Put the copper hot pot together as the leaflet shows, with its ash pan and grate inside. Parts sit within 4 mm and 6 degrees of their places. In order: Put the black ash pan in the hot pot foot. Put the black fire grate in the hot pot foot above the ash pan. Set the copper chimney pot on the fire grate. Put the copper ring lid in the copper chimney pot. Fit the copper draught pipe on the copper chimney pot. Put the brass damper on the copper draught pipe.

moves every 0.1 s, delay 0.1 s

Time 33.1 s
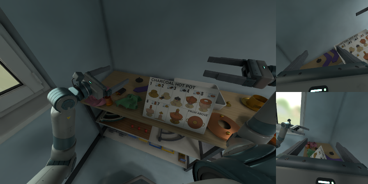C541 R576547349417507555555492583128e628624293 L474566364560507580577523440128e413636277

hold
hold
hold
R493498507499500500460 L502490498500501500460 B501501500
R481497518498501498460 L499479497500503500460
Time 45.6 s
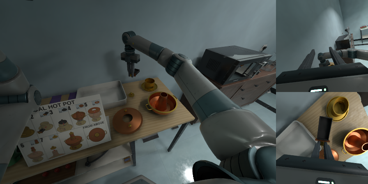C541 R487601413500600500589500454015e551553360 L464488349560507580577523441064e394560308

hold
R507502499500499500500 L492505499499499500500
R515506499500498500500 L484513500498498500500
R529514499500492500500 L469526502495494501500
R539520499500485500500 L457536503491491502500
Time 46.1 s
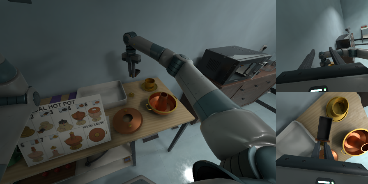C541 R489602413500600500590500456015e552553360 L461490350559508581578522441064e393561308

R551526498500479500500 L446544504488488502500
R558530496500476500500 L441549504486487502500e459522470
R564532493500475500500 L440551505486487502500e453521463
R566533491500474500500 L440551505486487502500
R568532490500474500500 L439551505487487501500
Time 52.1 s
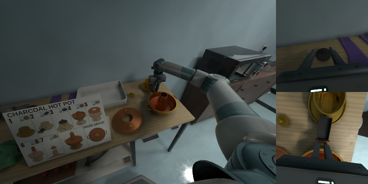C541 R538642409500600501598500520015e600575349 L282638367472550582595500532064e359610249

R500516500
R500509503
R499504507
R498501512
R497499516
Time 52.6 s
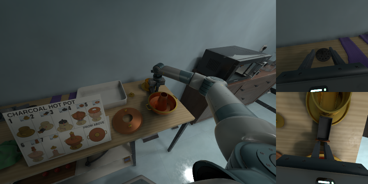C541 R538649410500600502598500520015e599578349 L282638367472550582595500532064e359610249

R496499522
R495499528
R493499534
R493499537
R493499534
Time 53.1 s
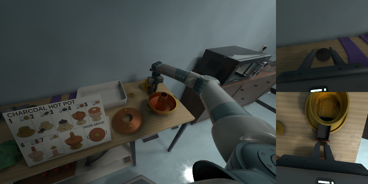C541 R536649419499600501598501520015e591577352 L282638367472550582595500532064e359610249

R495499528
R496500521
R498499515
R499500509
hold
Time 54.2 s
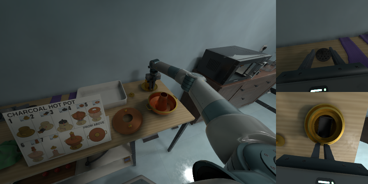C541 R533650432500600502598500520021e577576356 L282638367472550582595500532064e359610249

hold
R500496498 L500502502500500500474
R501490497 L498509507
R501480496 L496516513
R502471494 L494521518
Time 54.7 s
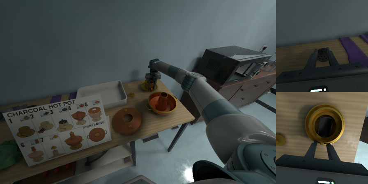C541 R533648431500600502598500520040e577576356 L281640368472550582595500532038e359610251

R502469494 L495521518
R502472494 L497517514
R501481495 L499511509500500501500
L500505504
R501494498
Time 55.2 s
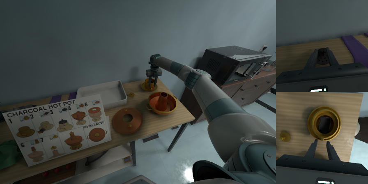C541 R534639429500600502598500520040e581571356 L279647374473550582595500532038e361604262

hold
L501498499500500500462
hold
hold
hold
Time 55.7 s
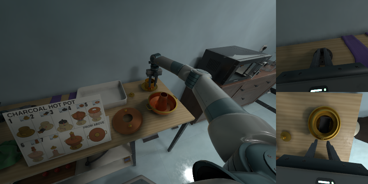C541 R534638429500600502598500520040e581571356 L279648375473550582595500532015e361602263

hold
hold
hold
L503498498
hold
L503497497
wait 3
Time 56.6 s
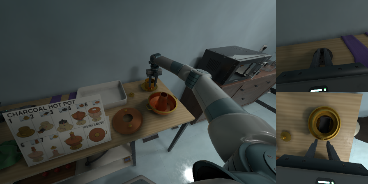C541 R534638429500600502598500520040e581571356 L279648374473550582595500532015e361603263

hold
R498492498501500500540 L502491499
R494483497502498501540 L502482499500501500500
R486472494506495503536 L503467499501505500500
R478465489511490505500 L505453499501510500500
R469462482515487507500 L506440498501514500500
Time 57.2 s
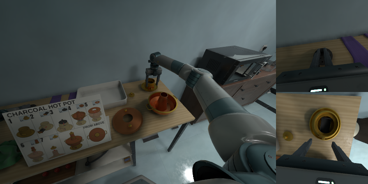C541 R533635429499600503598500521088e582569356 L279646374473550582595500531015e360603261

R463461476517485508500 L507432499500514500500
R458462469517485508500 L505428498500512500500
R454464464517485509500 L504427498500509500500e489462508
R453468458516485509500 L502427498e492467506
R452471454516484509500 L502426498500501500500
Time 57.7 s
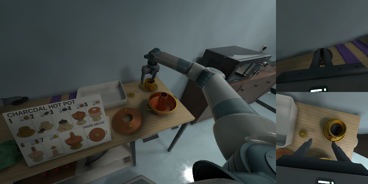C541 R518620420487596524592502540088e594567353 L281620375488550586599500515015e354590262

R452472452516484509500 L501426498500497500500
R452473451516484509500 L499426498500494500500
R453473451516484510500 L498427498501491500500
R453474452515484510500e504505498 L497428498501489501500
R458474457514484511500e501503499 L498435499501487501500e499483505
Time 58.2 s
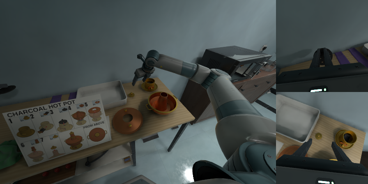C541 R499609402470586540581501558088e599568351 L280592374485551585598500518015e351581261

R463474462512486510500 L499443499501488501500
R471478471508489507500 L501456499501491500500
R480482480 L502468499
R488488489 L502481499
L502490499
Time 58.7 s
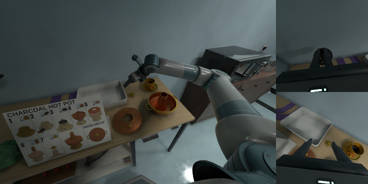C541 R485600389453575546570499571088e599569351 L279572374473550582595500531015e350575263

R499497497500500501500
hold
hold
hold
R501499499
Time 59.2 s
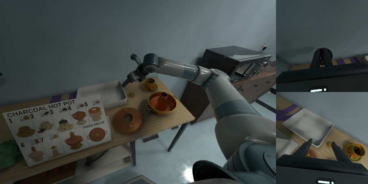C541 R483598387452575546570500572088e598568351 L279570374473550582595500532015e350574263

hold
hold
L502498499
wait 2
B499497499
B496489495
B492476491
L506494500 B488463486
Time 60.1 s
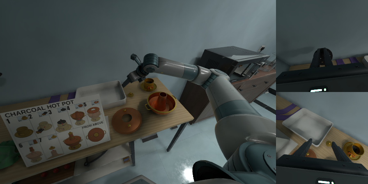C541 R484598387453575546570500572088e598568352 L280571375473550582595499532015e351574262

B485452482
B482445478
B480440477
B479438476
B479439476
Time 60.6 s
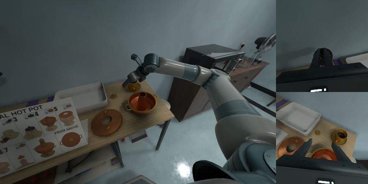C541 R483598387452575546570500572088e594568351 L280570375473550582595500532015e346574261

B480442477
B482448480
B486457483
B490468487
B494480492
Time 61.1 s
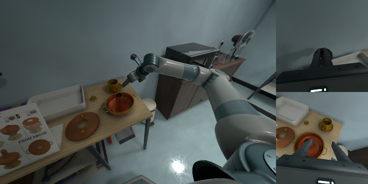C541 R483598387452575546569500572088e596568351 L279569375472550582595500532015e349574263

hold
hold
hold
hold
hold
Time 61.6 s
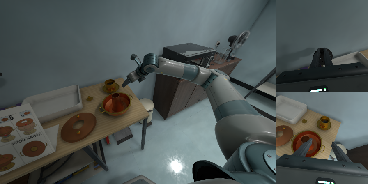C541 R483598388452575546569500572088e599568351 L279571375473550582595500532015e351574263

L504496499
hold
hold
hold
hold
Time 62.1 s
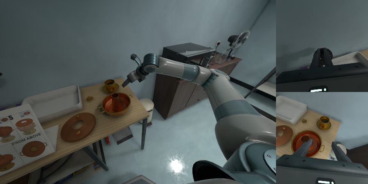C541 R483598387452575546569500572088e598568351 L279570375473550582595500532015e350574263

hold
R497502496 L509497501
R491505491501499501500 L518497505500499500500
R480510483504495504500 L532498511500497500500
R472513475506491507500 L545499516500496500500
R467517469508488510500 L557500521500495500500
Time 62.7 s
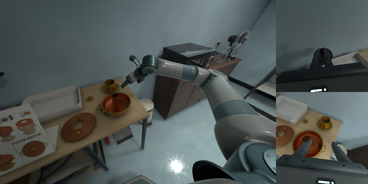C541 R481599386452575546569500572088e596570352 L282570376472550582595500532015e351576263

R466518465509486512500 L565501524500495500500e516527514
R471518468509487512500 L570502526
R477518474508489511500 L571503527501498500500
R484516483e502523493 L571505527
R489514490503496505500 L571506526501501500500
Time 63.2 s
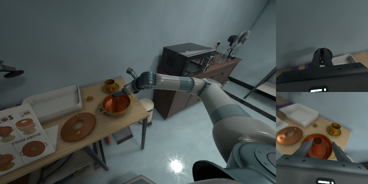C541 R468607374435561544556500583088e596582349 L306571385467550580592500538015e356586267

R494509495 L571508526500502500500
L571509527500504500500
L571510527500505500500e527515526
L572512528500507500500
L572514528500508500500
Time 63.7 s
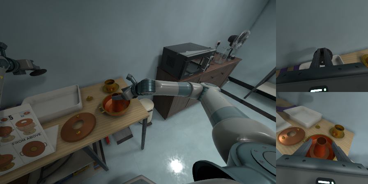C541 R465611372430557544553500585088e596587348 L333575396469550581593500536015e364592275

L570516528500508500500
L570517528501509500500
L569518527501509500500
L569520528500511500500
L569522528500511500500
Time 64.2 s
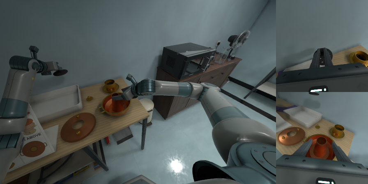C541 R465611372430557544553500585088e595587348 L360582408477550584597500526015e374598283

L568524528500511500500
L566526528500511500500e533512519
L565528529500511500500
L564529529500511500500
L563531529501511500500
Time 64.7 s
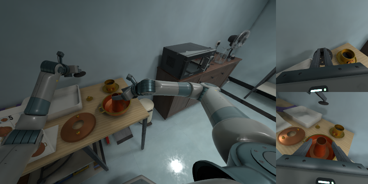C541 R465611372430557544553500585088e595587348 L384591418489550586599500513015e385603290

L562533529501511500500
L560535530501510499500
L559537530500510500500
L557539530500509500500
L554540530500509500500
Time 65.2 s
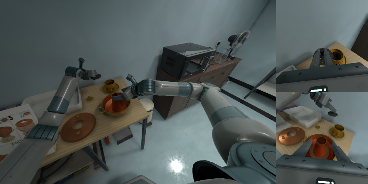C541 R465611372430557544553500585088e595587348 L410606432502550586600500497015e398606296

L548539527500507500500
L540536523500506500500
L528529516
L517521510
L508512505
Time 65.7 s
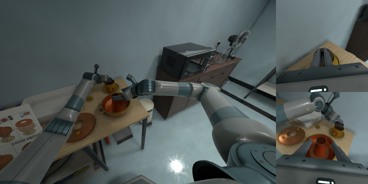C541 R465611372430557544553500585088e595587347 L428621443511551586599500487015e411605302

L503505501
hold
hold
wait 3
R498499498 L497497497
hold
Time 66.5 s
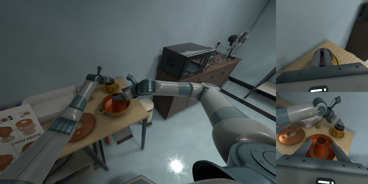C541 R465611372430557543553500585088e595587347 L431625445511551585599500487015e413605303

hold
hold
hold
L499499498
L500503499501500500500
L500507499
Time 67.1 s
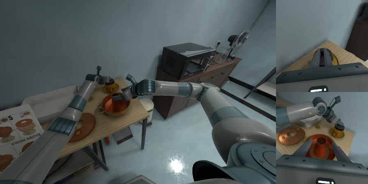C541 R465611371430557544553500585088e595587348 L430625444511551585599500487015e413605303

L500511499501500499500
L500513499
L500514499
L500515498
L500514498
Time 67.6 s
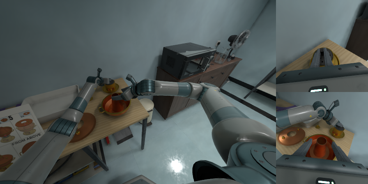C541 R465611371430557543553500585088e595587348 L430629445511550586599500487015e413606302

L500511498
L500507498
hold
hold
R499499499
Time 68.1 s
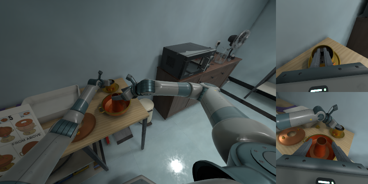C541 R465611371430557543553500585088e595587348 L430634445511550586599500487015e414608302

L499499498
hold
L499499498500500500523
hold
hold
hold
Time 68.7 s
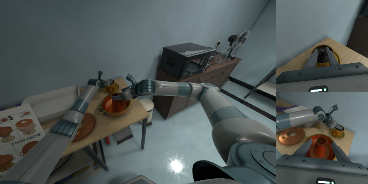C541 R465611372430557543553500585088e595587348 L430634445511550586599500487038e414608302

R499499499500500500492 L500498498
R495503501 L499494494
R490509504 L499488489
R485516508 L497480483
R481520510 L497474478
R480521511 L497475479e490510490
